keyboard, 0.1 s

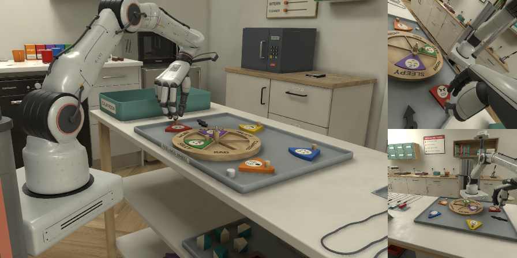R -61 303 1266, 0 100 -1, -51 -1 -86, 30, tips 21 41 176, 33 92 178, 9 92 178, -14 57 94, -30 55 84. Base. Camera 366, 0 28 96, 100 -1 0

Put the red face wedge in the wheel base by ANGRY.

> f5 w2 x10
